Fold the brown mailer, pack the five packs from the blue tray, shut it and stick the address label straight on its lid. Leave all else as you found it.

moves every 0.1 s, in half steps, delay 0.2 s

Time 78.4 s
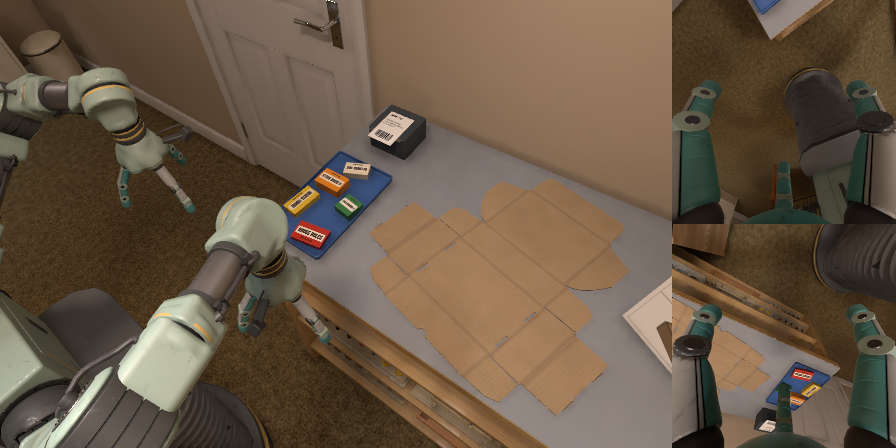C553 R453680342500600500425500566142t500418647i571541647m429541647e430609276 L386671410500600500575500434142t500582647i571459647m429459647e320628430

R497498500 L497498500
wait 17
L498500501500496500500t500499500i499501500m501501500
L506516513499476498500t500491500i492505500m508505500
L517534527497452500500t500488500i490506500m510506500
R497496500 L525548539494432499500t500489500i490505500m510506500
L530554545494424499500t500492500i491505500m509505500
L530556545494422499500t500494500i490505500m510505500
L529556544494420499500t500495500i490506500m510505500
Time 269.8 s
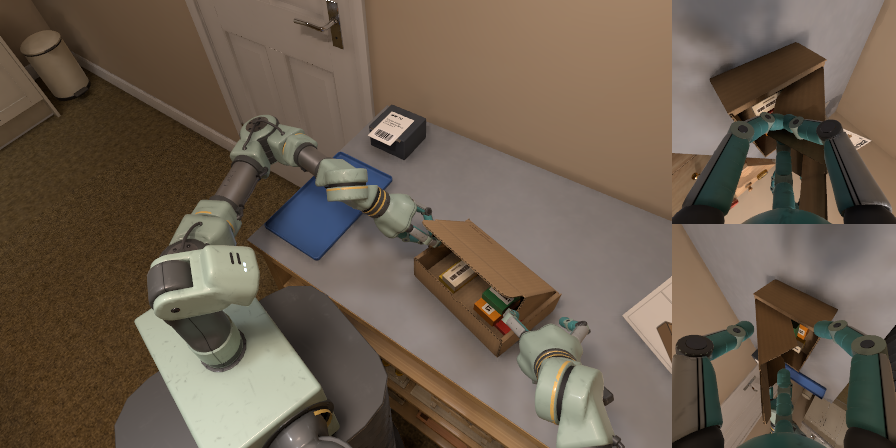C553 R560700334513575565408533480077t500454647i540523647m459523647e549670229 L520713396569572493544466583000t500505644i504497645m489493649e431680450

R475392557457484502500
R456424581456484503500
R440460602454484502500
R430488613456484500500
R425502617456484500500
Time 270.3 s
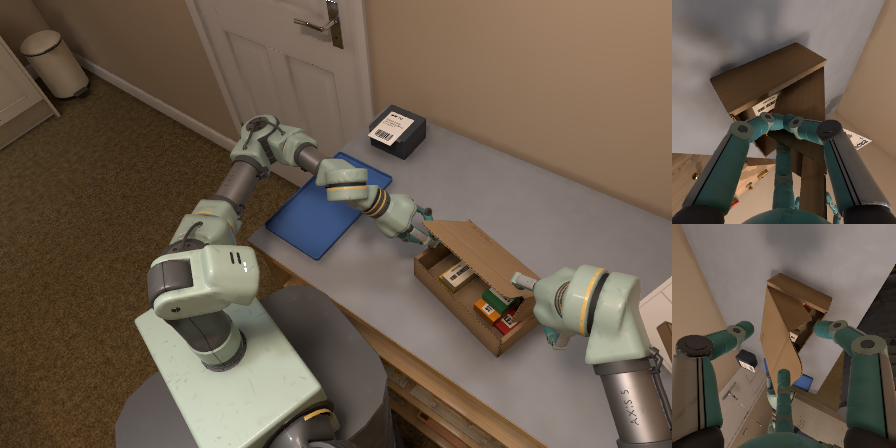C553 R557679343505590542410523462077t500454647i540523647m459523647e556649256 L520713396569572493545466583000t500505644i504497645m489493649e431680450

R425506617459484501500
R424506618459484501500
R424506618462484501500
R423508617467486501500
R431512592477490501500
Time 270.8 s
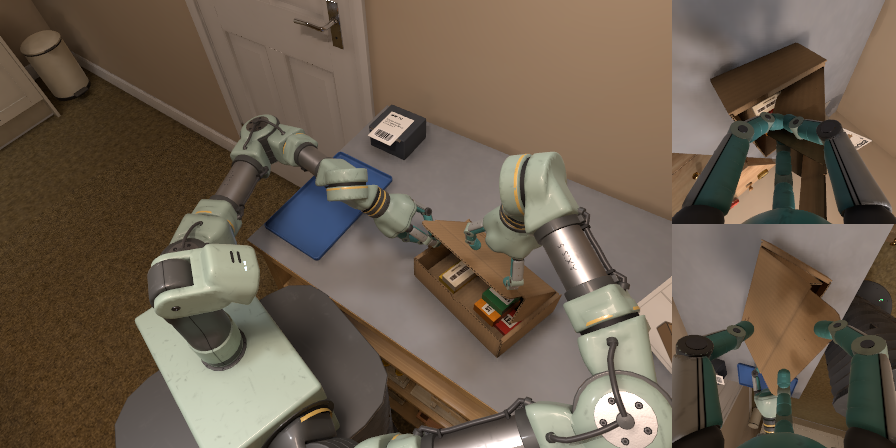C553 R542680366501599513415508447077t500454647i540523647m459523647e550636294 L520713396569572493545466583000t500505644i504497645m489493649e431680449

R443522547
R464524509
R482518491500500500500
hold
hold
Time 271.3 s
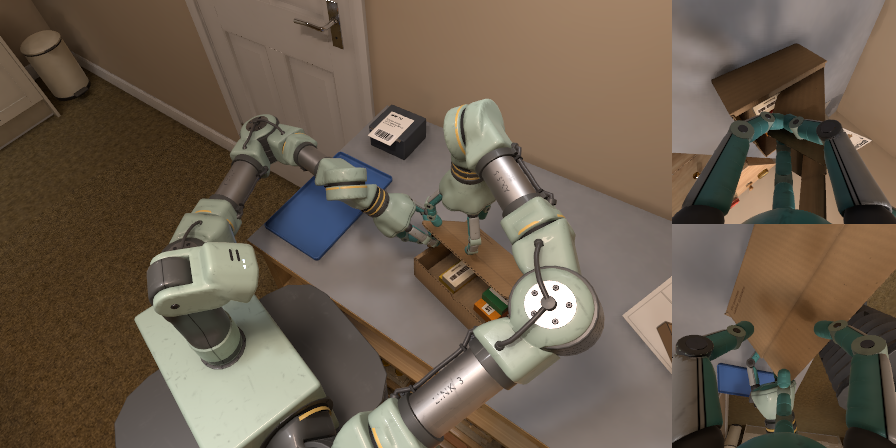C553 R530684379500600500418500442077t500454647i540523647m459523647e544635310 L520713396569572492545466583000t500505644i505497645m489493649e431680450

hold
Lt500478484i471517472m535521468
R499498498 Lt500492493i484509486m523514481
Rm500501499 L500500500t500520502i513492500m493497496
Lt500540503i534480502m471484498
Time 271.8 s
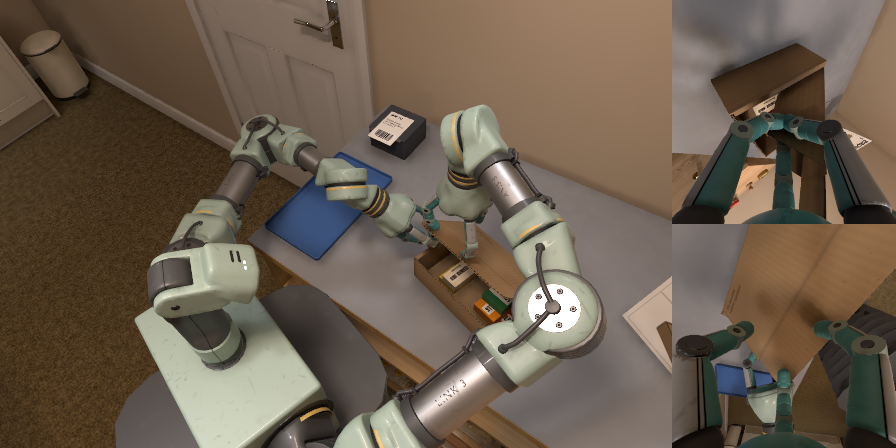C553 R530684378500600500418500442077t500454647i540523647m460523647e544635310 L520713396569572492545466583000t500505644i505498645m489493649e431680450

Lm467481499
Lt500527500i534479501m471483500
Rm500500501 Lt500511499i516491499m487492499
Li506496500m496498500
Ri500501500
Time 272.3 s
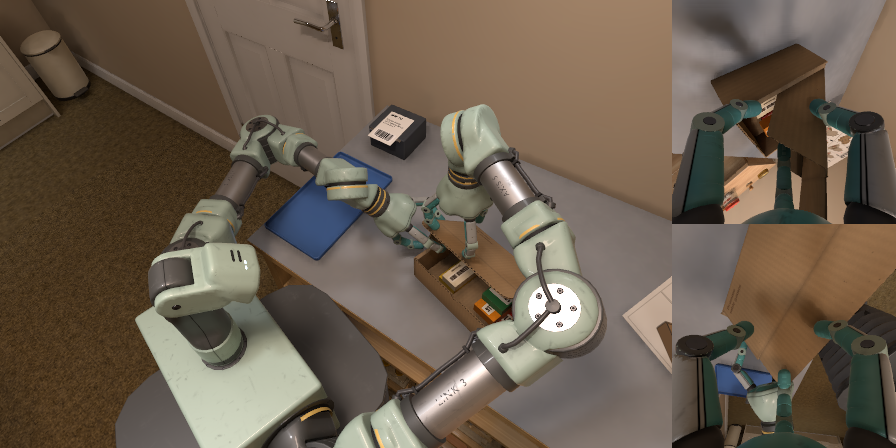C553 R530684379500600500418500442077t500454647i540523647m460523646e544635310 L520713396569572492545466583077t500546647i540477647m459476647e430681450

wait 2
Lm501500500
Rm499500500 L496496498
L492492496
L484484493
L460466492
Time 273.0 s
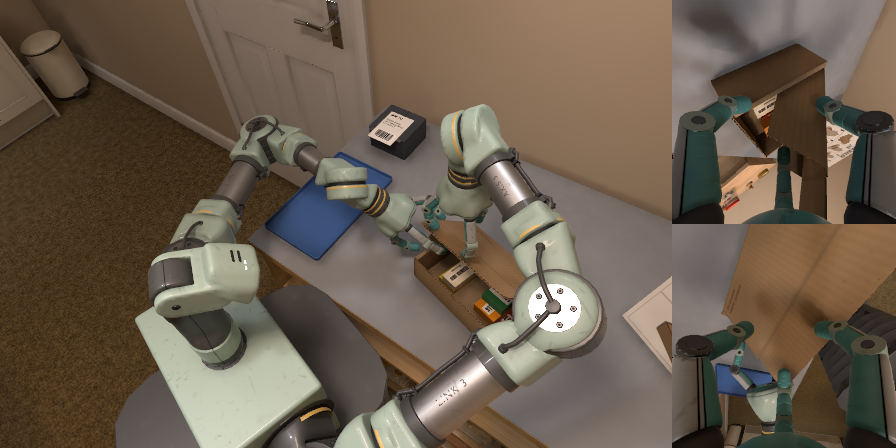C553 R530684379500600500418500442077t500454647i540523647m460523647e544635310 L519713396569572492545466583082t500548646i542475647m458475647e430681450

L433452501502502499500
L422458528505508491500
L428480557510518481500
L455510568517532465500
L486534561525546448500
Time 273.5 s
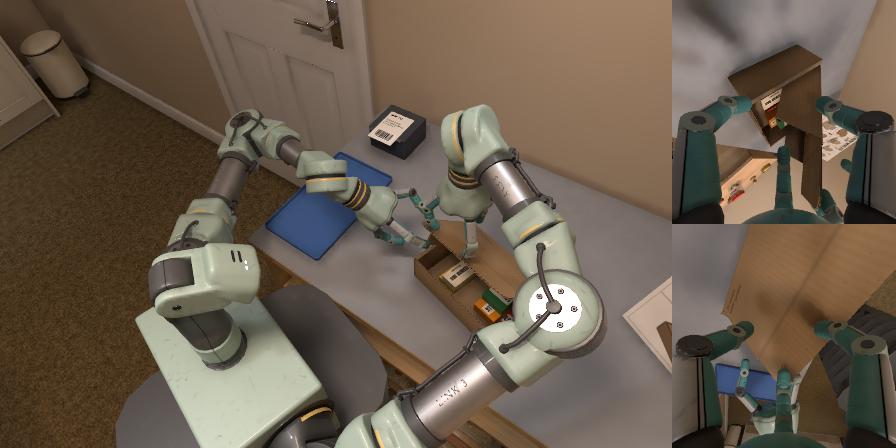C553 R530684378500600500418500442077t500454647i540523647m459523647e544635310 L508707400571569491547462580082t500548646i542475647m458475647e417678452

Rm500501500 L514550545528554437500
L528556531529556434500
L527546519523544447500
L522532513518530462500
Rm501501500 L514520507511520473500
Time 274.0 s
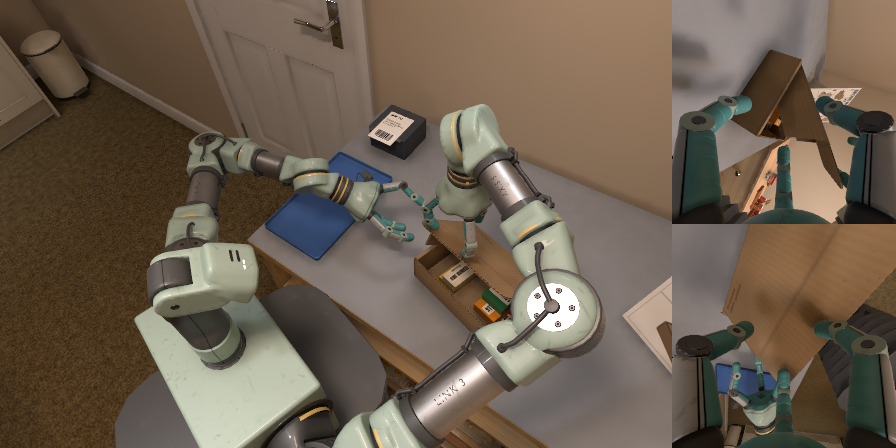C553 R530684379500600500418500442077t500454647i540523647m459523647e544635310 L510715409587542473550432554082t500548646i542475647m458475647e394692451

L511514504509514480500
L510514502507514481500
L511512504507514484500
L515514506508512485500e514516498
L515512506510512484500e508558488
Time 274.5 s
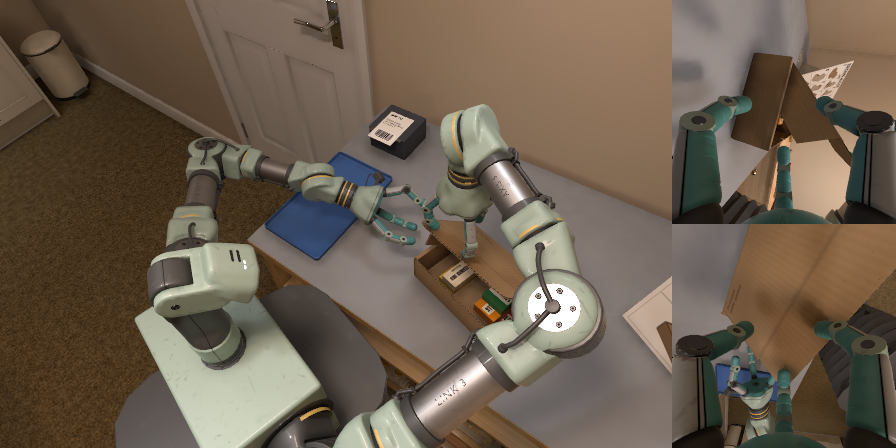C553 R530684379500600500418500442077t500454647i540523647m460523647e544635310 L513719410588530464544421543082t500548646i542475647m458475647e394692451

L508510501507510486500e502574483
hold
Rm500500499
hold
hold
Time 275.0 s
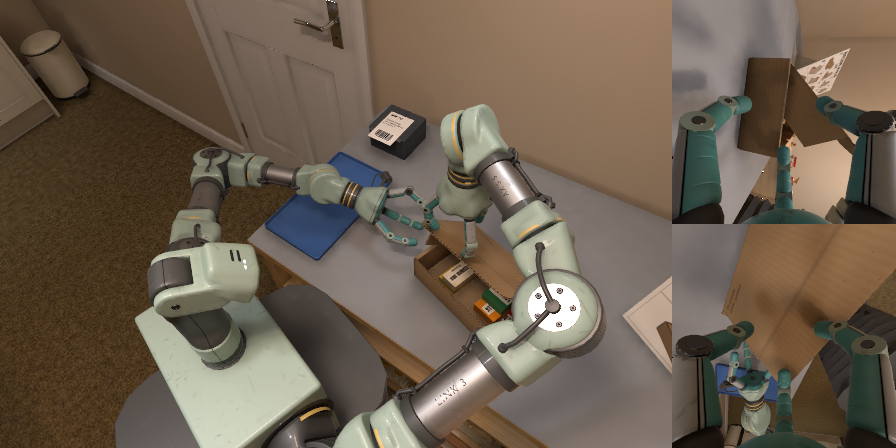C553 R530684379500600500418500442077t500454647i540523647m460523647e544635310 L514721411588525460540416537082t500548646i542475647m458475647e394700449

Rm499500500
R499498496 L504496492
Rm500500501 L519498479
R499498493 L533500465
R499500490 L544502453
R499500490 L543506454
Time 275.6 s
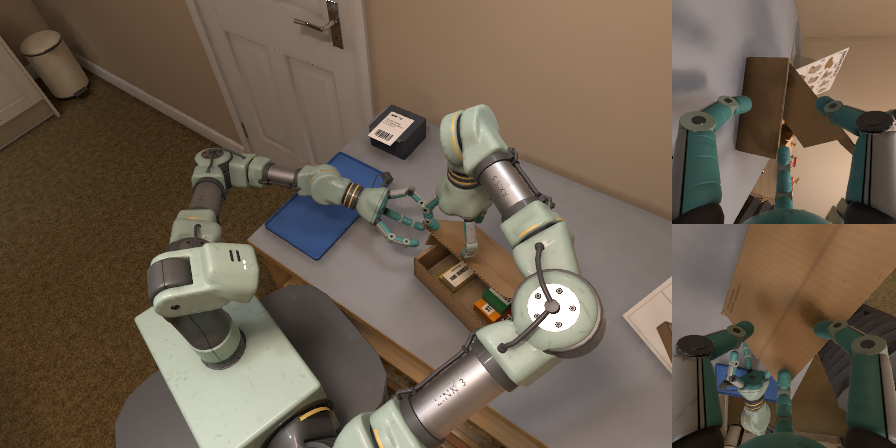C553 R530684378500600500418500442077t500454647i540523647m460523646e544635310 L517721409588524460540416537082t500548646i542475647m458475647e397701449

R499500490 L529512466
R495504488 L513520481
R482518481 L504526492
R472532476498500501500 L499526496
R472538476494500508500m500501500 L499520496
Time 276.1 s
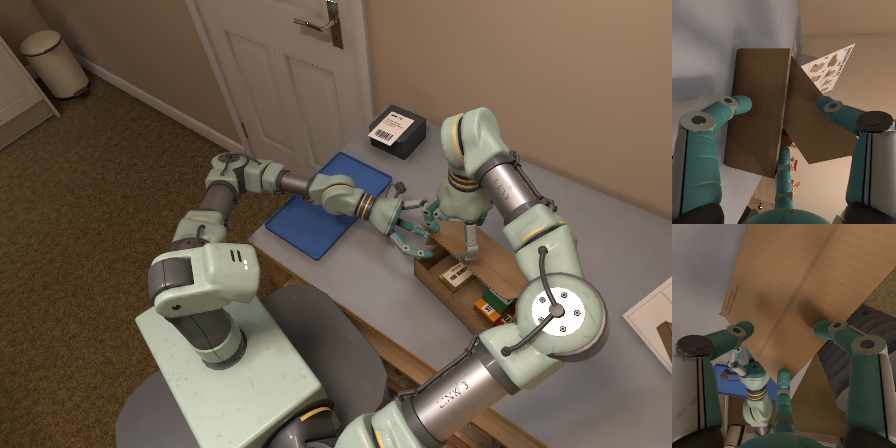C553 R529685377500600500418500442076t500454647i540523647m460523647e545635308 L522724404588524460540416537082t500548646i542475647m457477647e403705448

R479534481487500519500 L500514497m502497500
R488528489480500529500m500502500
R494522492475500536500 Lm504493500
R496518495474500537500 Lm505492500
R498516494472500539500 L500506497m506491501
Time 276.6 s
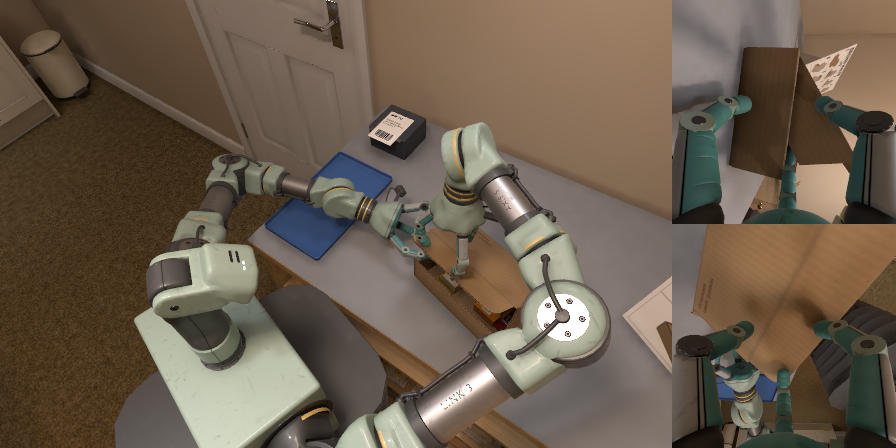C553 R525692373485598489420481443076t500454647i540523647m460522647e547641310 L522726404588524459540417538083t500548646i542475647m453483646e404706448

R498516494472500539500m499502500 Lm507490501
R496516495474500537500 Lm507489501
R495516494481500527500m499503500 Lm508489500
R492516494492500512500 Lm509488500
R491516492505500491500 Lm509488500
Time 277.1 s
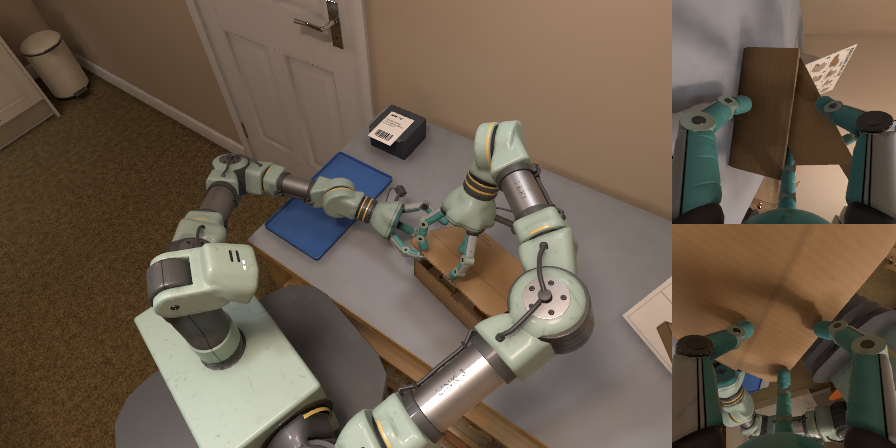C553 R524695373462589473427454449077t500454647i540523647m460523646e545646318 L522725404588524459540417538083t500548646i542475647m453482646e404706448

R488516489518500475500 Lm510488500
R488518489525500464500 Lm510487500
R488520489528500461500m499500500 Lm511487499
R491520492529500460500i500499500 Lm512487499
R494520492529500460500t500499500m499499500 Lm512486499
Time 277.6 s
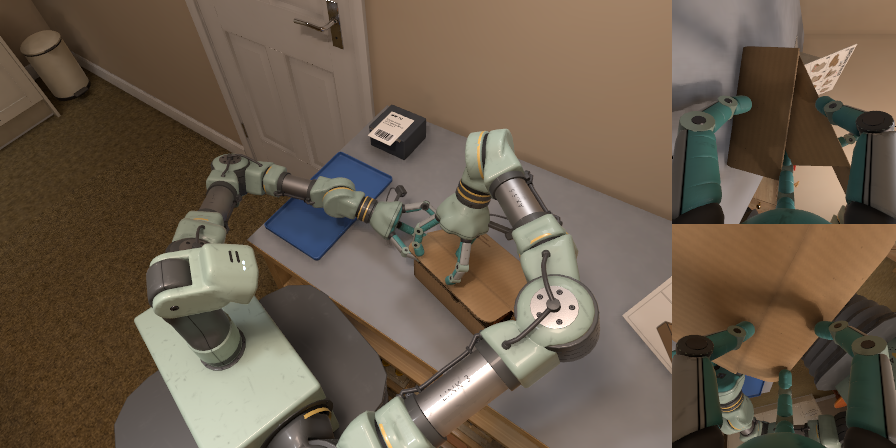C553 R522698371476595482422470445077t500454646i540524647m460525646e548646312 L522725403588524459540417538083t500548646i542475647m455478647e404706448

R495520494531500459500m499498500 Lm512486499
R496522495531500459500m500498501
R499524498531500459500 Lm512486498
R504528502529500460500i501498500m500497501
R516536510527500464500t500499501m500496501 Lm512486498
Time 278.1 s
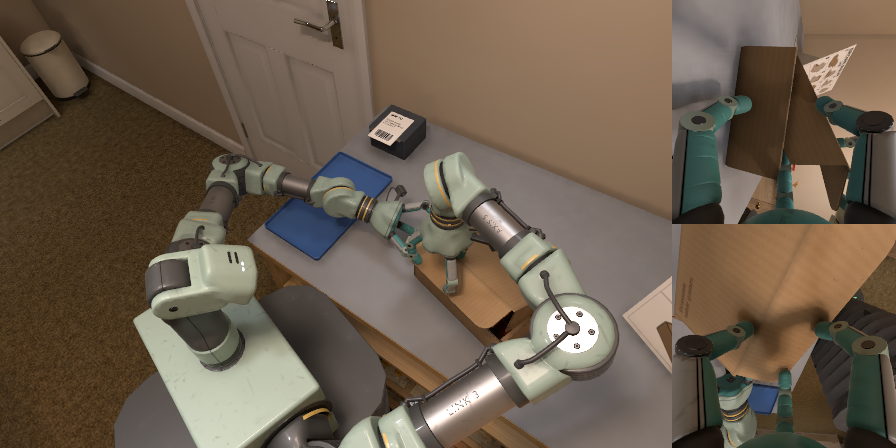C553 R522703371506600504418507443078t500453646i540524646m459526646e550645307 L523725403588524459540417539082t500548646i542475647m457477647e404706448

R528540518521500472500
R541542528
R544536531503500495500t500505500i495496500m504495500 Lm511486498
R535524523t500508499i492494500m507493499
Ri492494499
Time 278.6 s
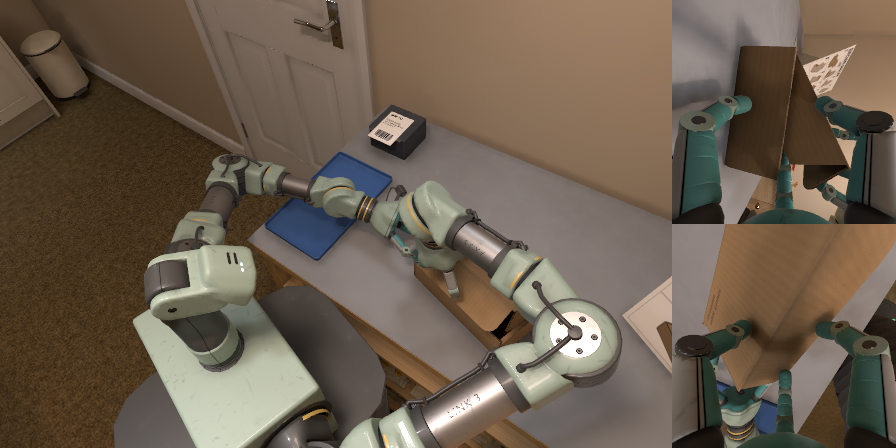C553 R528710375520597514421524444079t500452647i540525646m459526647e551647306 L523725403588524459540417539081t500548646i542475647m458476646e404706448

R509508505 Lm511485499
Rm504496499
hold
Rt500501500i498496500m502497499
R504500502t500500501i500497500m500498500 L498508501
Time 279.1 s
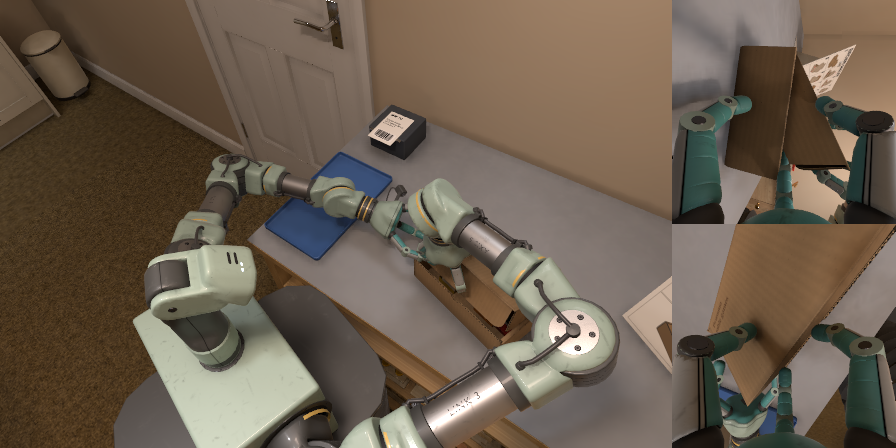C553 R529710376520597514421525444070t500457646i536523646m463523646e551648307 L523724403588524459540417539082t500548646i542475647m458476647e404706448

R505494503t500499501i501498500m499499500 L498498501m512485498
R508488504t500498501i502499500m498499500 L498486501
R509484505m497499500 L498480501
R507484505t500498500i503499500m497499500 L493480504
Rt500502499i499497499m500497500 L486484509m508492498
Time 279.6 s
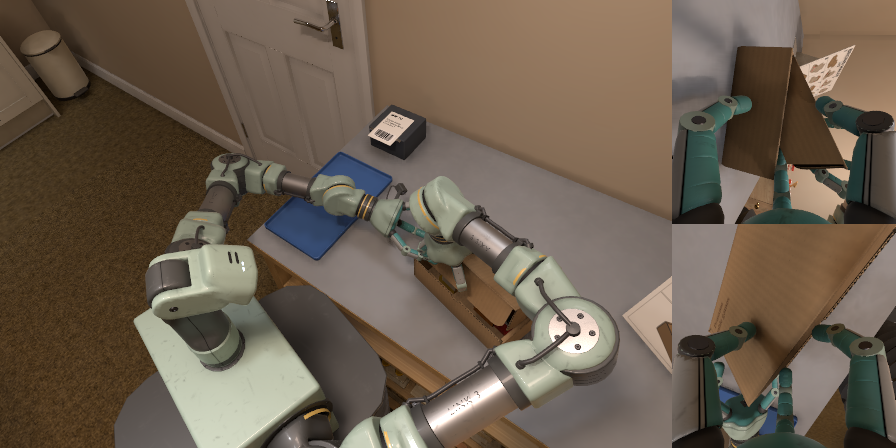C553 R530709377520597513421524444072t500455647i536524646m462524646e551647307 L523722404588524459541417538082t500548646i542475647m462468646e404705448

R501492502t500499500i502498500m500498500 L476490518m505495498e476466509
Ri504499501m500498500 L466492525m503497499
Rt500498501i506500502 L468494524m501499499
Rt500498500 Lm500500499
Rt500499500i503499500m500497500 Lm499501500
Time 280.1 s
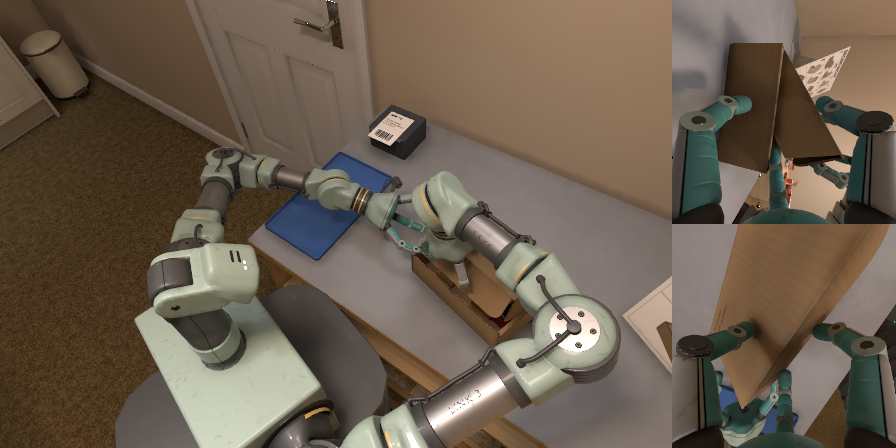C553 R530708377519597513421523444077t500454647i539524647m459525646e551647307 L519720408588524460540416537082t500548646i542475647m466466646e399700450

Ri502499500 Lm500501500
Rm501496501 Lm499501500
Rt500501500 Lm498502500
R500498497500500500500m501495501 L499496496500500500500m498502500
Ri499499500m501495500 Lm496505501
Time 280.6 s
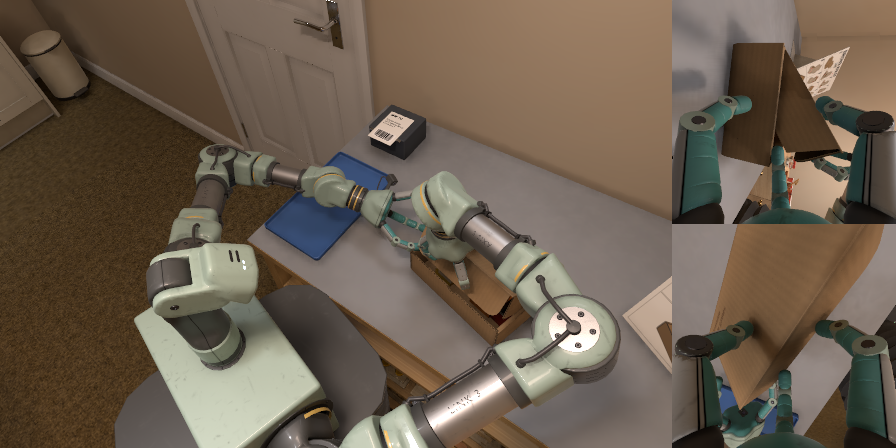C553 R530708377519597513421523444079t500453647i542523647m459525647e551647307 L518720409588524460540416537082t500548646i542475647m463469646e398699450

Lm496506501
Ri498500500
hold
Rt500502500 L502496493m499502500
R503500495502502499500 L501492489m499502500
R505500493t500503500m502496500 L501490486
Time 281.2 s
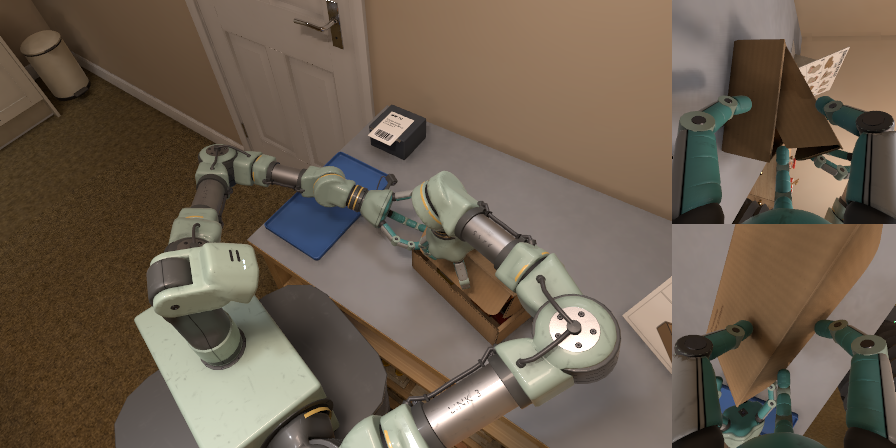C553 R530708377519597513421523443079t500452647i541523647m459523647e551646307 L518720409588524460540416537082t500548646i542475647m459474647e398699450

Rm502496499 Lm499503500
R503500495502500499500
Rm503496499 Lm500500499
Rt500503499 L501498494m501499500
Rm503497499
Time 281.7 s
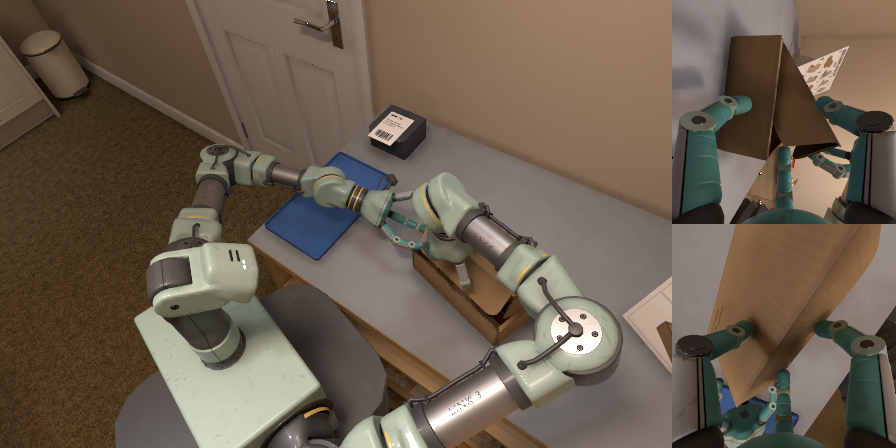C553 R531708377520597514421524444078t500453647i540524647m459523646e551647306 L518719407588524460540416537082t500548646i542475647m457477647e398699450

Ri500499499
Rt500503500m503497500 L500498497
Rm503497500 L501502507
L500508518
L498518517
R500498497m503497500 L499528511
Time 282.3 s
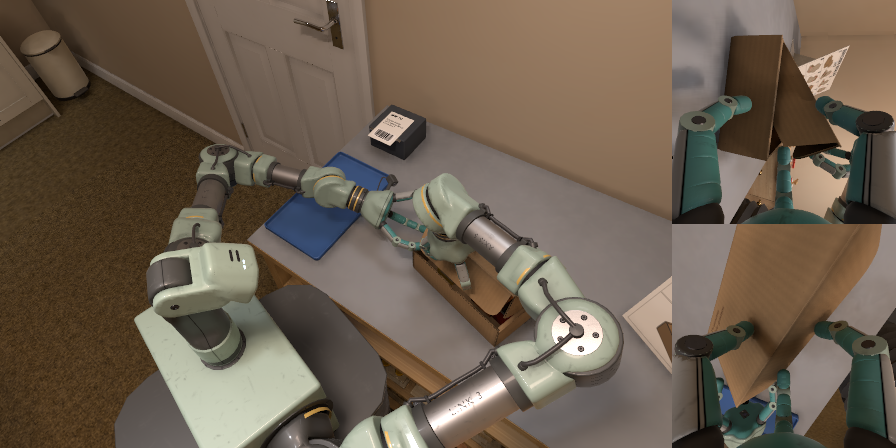C553 R531708377520597514421525444077t500454646i540524646m459523646e551647306 L518720408588524460540416537082t500548646i542475647m457475647e398698450

L500534503
L500536497
R504502499i500499500 L499530496
R509504505i500499501 L501520494503500500500
R514506507 Lm506490500
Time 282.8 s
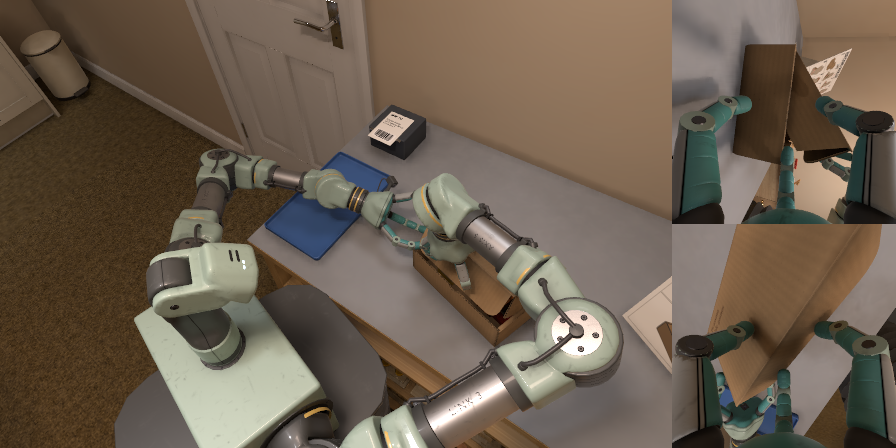C553 R531708377520597514421525444077t500454646i540523646m460523646e551647306 L518725411588524460540416538082t500548646i542475647m453483646e397703449

R515510508 L502510496m508487501
R509516505506500492500m502497500 Lm508486501
R502526499513500481500t500500501i500498500 Lm509485501
R494532492519500473500t500499501m502497501 Lm509483501
R491534492521500472500 Lm510482501
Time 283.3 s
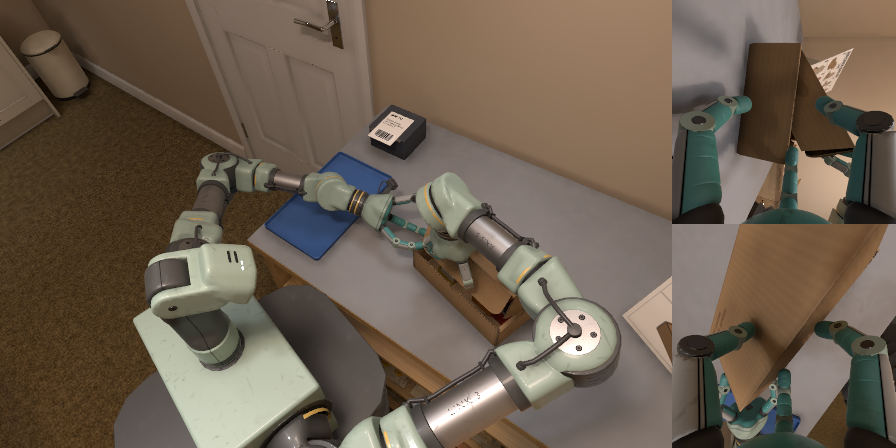C553 R533709378522596515421527444075t500456646i540524647m461523646e552648306 L518726410588523459540416538082t500548646i542475647m452486646e398704448

R491536492t500499500i500498500m501497501 Lm510481501
R492538494503500495500m500497500 Lm510481500
R492538494492500512500 Lm510480500
R491536492482500523500t500507500m499498500 Lm510479500
R494530492482500525500t500511500i499500500 Lm510478499
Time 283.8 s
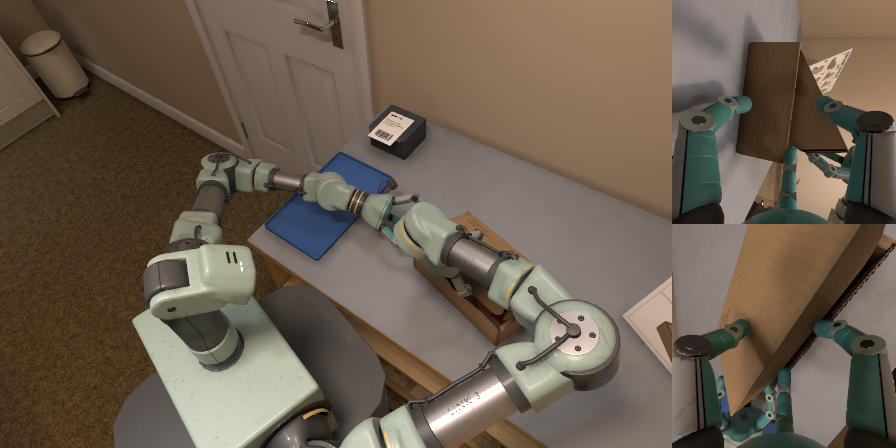C553 R531714377535590526426543448080t500447647i541522647m462522647e552650307 L518725410588523459539416538081t500548646i542475647m454484646e398704448

Rt500516501i499501500m498499500 Lm511477499
Rt500520501m497499500 Lm511477499
Rt500523501 Lm511476499
Rt500525500 Lm511476499
Rt500527500 Lm511475498
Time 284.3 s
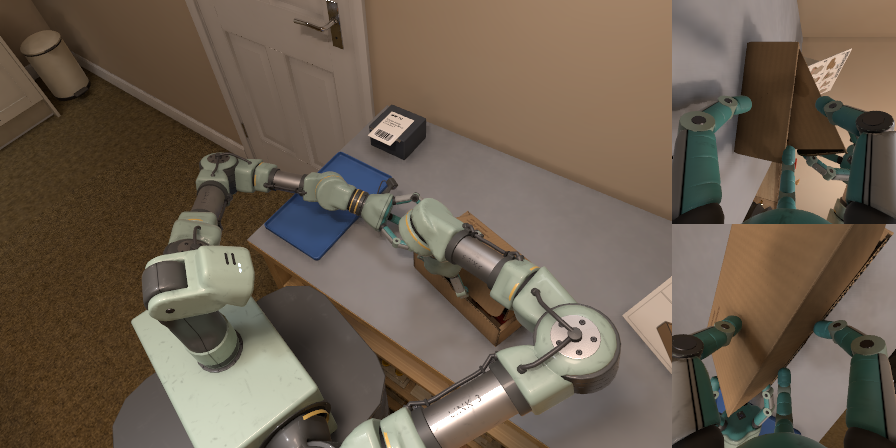C553 R530714377529593522424536447084t500442646i540524647m461523647e553651306 L518725410588523459539416538081t500548646i542475647m456481646e398704448

R498524494t500529499m498498499 L500518500m510477499
R501508494t500530498 Lm511476499
R503492495487498513500t500531497 Lm511476498
R505482496486498514500t500531497 Lm512475498
R503474497486498514500t500530496i501497499m500497500 L499510498m514475498
R500468497489500515500 L496494498
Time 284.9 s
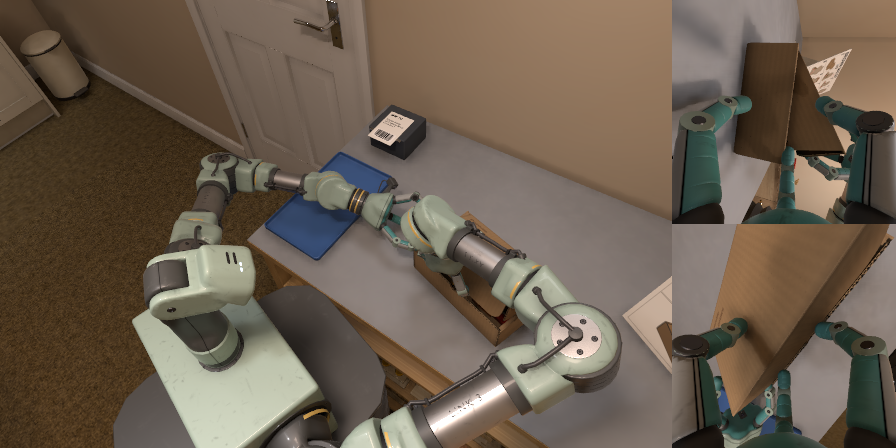C553 R532713377527594520423534446081t500450647i540525647m458524646e552649306 L518725410588523459539417539083t500548646i542475647m453480646e398704448

R499468498i501494499 L494480502506498501500m516476498
R499478498495498507500t500513496i500494500m501498500 L494478508m517475497
Rt500506498i500493500 L504482515m515479496
Rt500499499m502498500 L523490525506500501500m514482495
R500498500498500501500t500495501i500493500 L542496535
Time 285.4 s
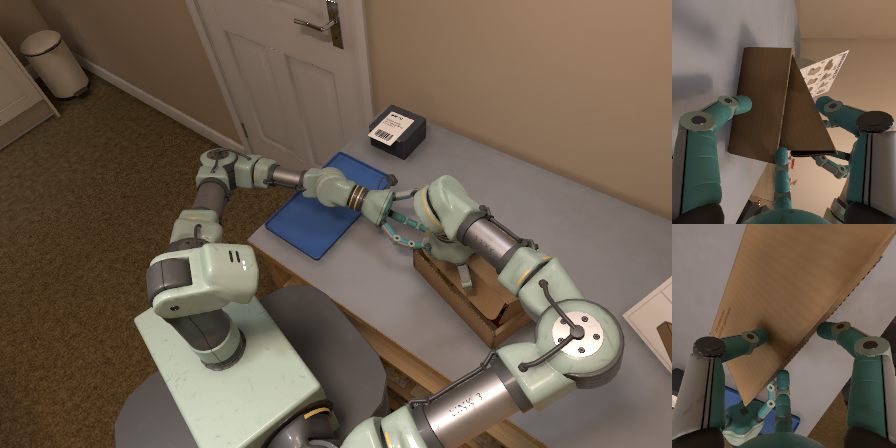C553 R532708377521597515421525444066t500473644i541526646m458523646e551647306 L518721411589523460539417539084t500548646i542475647m459468647e397700449

Rt500492501m502500501 L556502539m515492496
Rt500491501m501501500 L556508536m516497497
Rt500492500m500502500 L544514521m517501498
Rt500494500 L528520508m517503499
R499500496t500498500i501499501 L513528500m515503499
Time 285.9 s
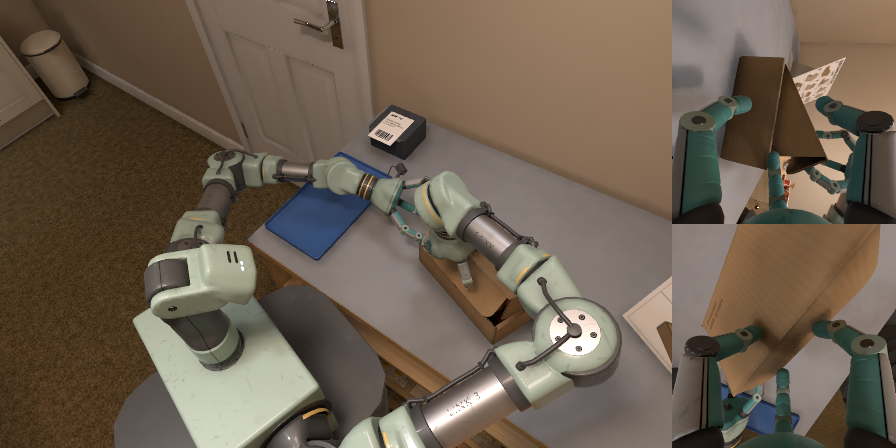C553 R532707378520597514421525444071t500459646i540520646m460522647e551646306 L526720418588524459540417539088t500548646i542475647m460459645e405704449

Rt500499500i501500501 L507536499m515503500
Ri501501501 L507542499m514502500
Rt500502500i501502500 L506542501m516500500
Rt500504500i501502500 Lm515499500
Ri501503500
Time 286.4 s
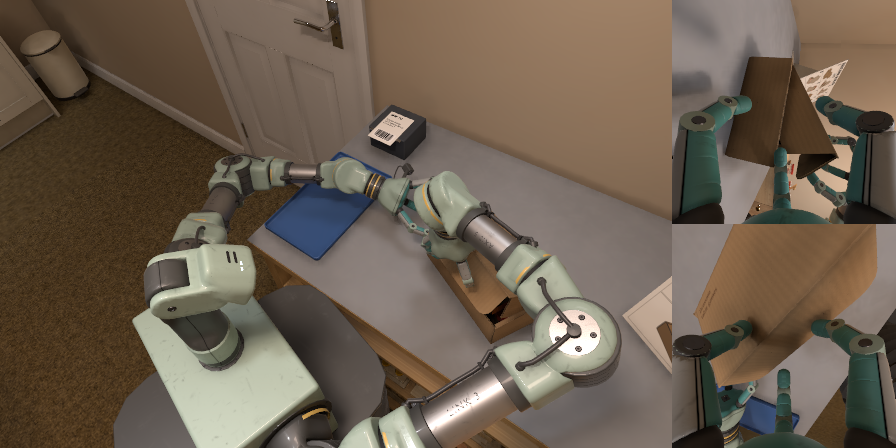C553 R532707377520597514421525444078t500451646i540520647m460523646e551646306 L528723418588523459540417539082t500548646i542475647m458474646e407708447

Rt500506500
Ri501502500 Lm518492500
Rt500507500 Lm519492500
hold
R500498503500504503500 L504514499m520491500
R501494507500510503500t500507500 L502512496
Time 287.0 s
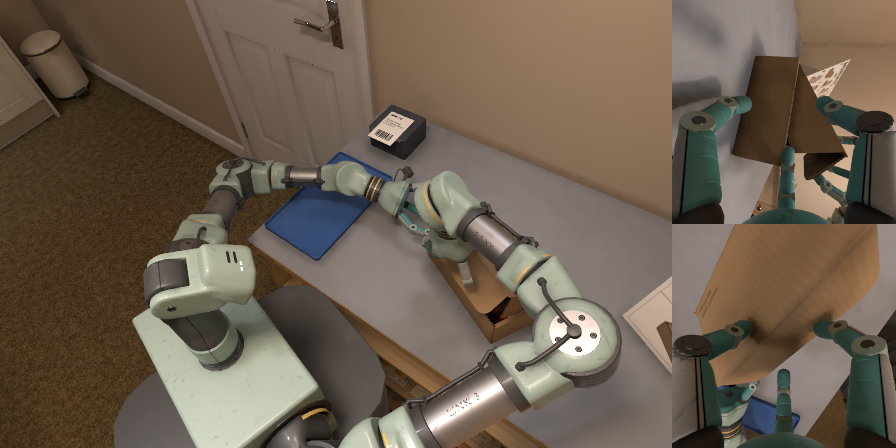C553 R532707377521597514421525444078t500451646i540523646m460523646e551646306 L528725418588523458540417538082t500548646i542475647m454481646e406709447

R502490512498514504500 L502510496m520490499
R504486515500518503500t500506500 Lm520489499
R503484516500518503500t500505500 L503512500m519487499
R506482516500518503500t500503500 Lm518486499
R506482516498518501500t500498500i499499500 Lm517485499
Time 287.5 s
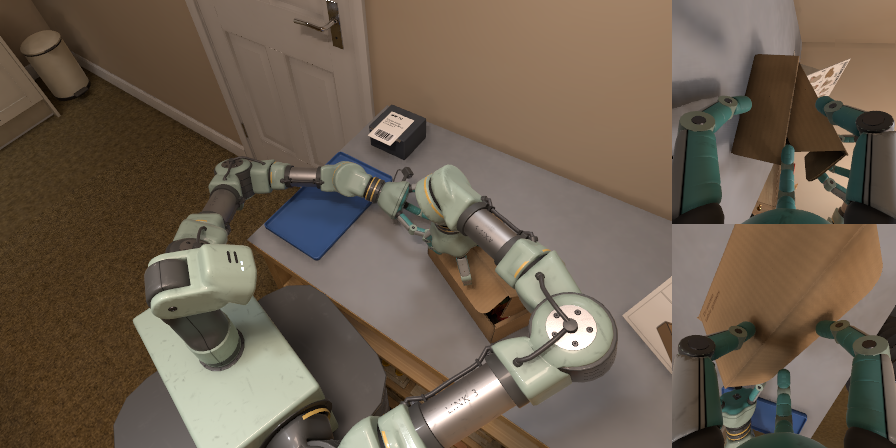C553 R533705379520597512416523451076t500457647i542524647m460523646e550645309 L528725417588523459540417538080t500548646i542475647m458482646e406708447

R507482515498518501500t500495500 L503512500m516484499
R503488510i498498501 L500496500m516483498
L496478501m516482498
R503496500501502502500 L491474510m516481498
R502498499i498498500 L489480522
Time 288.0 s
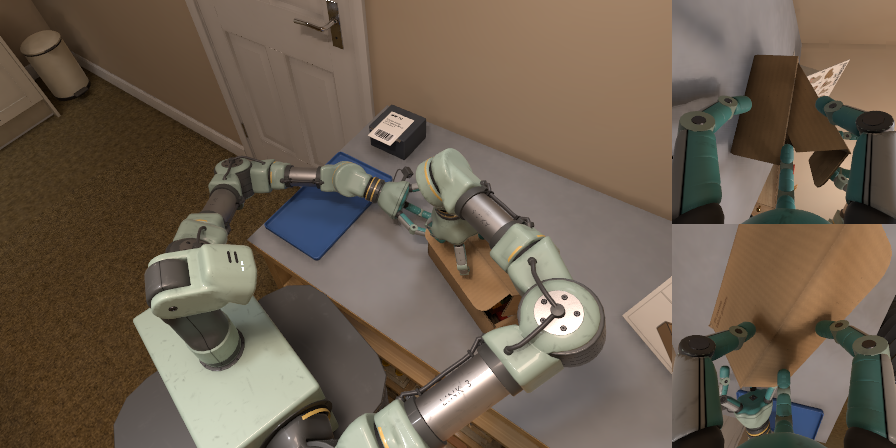C553 R533702382520598508411522460077t500454647i541524647m460523646e547643312 L528724418588523459540417539080t500548646i542475647m460479647e406707448

L511490532m511487497
R497498497500500500500 L541498536
R499498498i500499499 L568502537m507493497
L580504537m507496498
Ri501501500 L565504524m504497499
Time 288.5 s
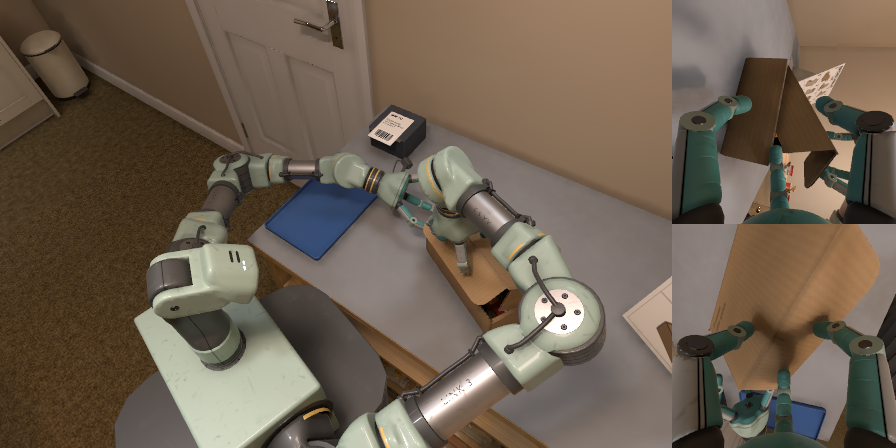C553 R533702383520598509411522461076t500454647i539522647m460523646e547643312 L530720423588524460540416538082t500548646i542475647m465465646e409706448

Lm502497500
Lm501498500
Lm501500500
L502502499m500501500
Rt500503499 Lm500501500
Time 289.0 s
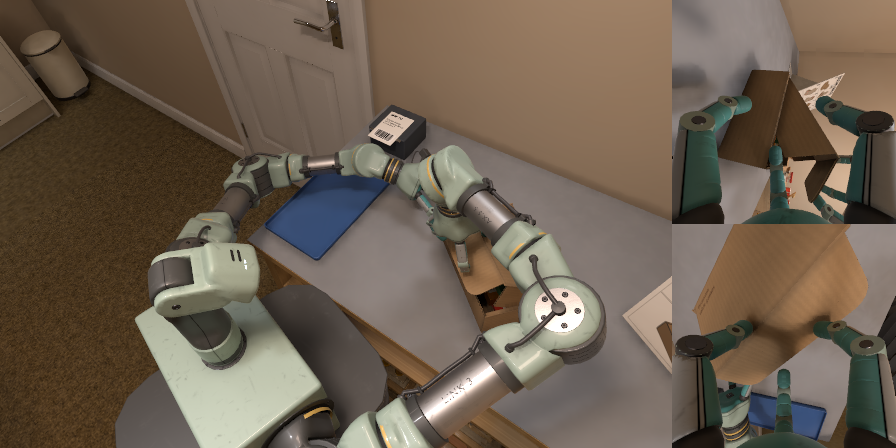C553 R534702383520598509411522461078t500452647i540523647m460523646e547643312 L540720427588524460540416538082t500548646i542475647m465466646e417708447

R500498500500504503500 Lm499502501
R504494507498508507500t500504499 Lm499502501
R508492516496514511500 L500494497m499502501
R512490521496518514500t500503500 L498484501m498503500
R514490523496520517500 L498472507m498503500
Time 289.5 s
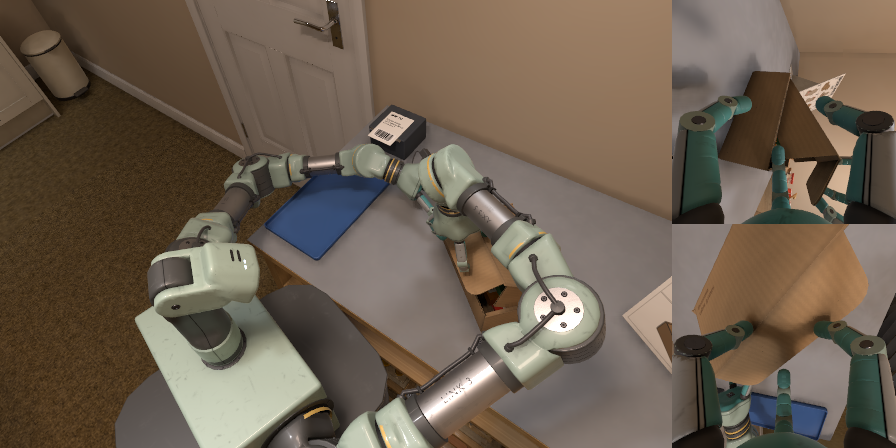C553 R534702384518598507409520463077t500454646i540523647m460523646e547643313 L540721427588524460540416537081t500548646i542475647m463470646e417708447

R514488520496520517500 L497464515m497504500
R512490521496520517500t500500501 L504464520m497505500
R511490519496518514500 L518468522m497506500
R510492518497516513500t500499501 L535482517m497504500
R506492510t500499500 L549490512
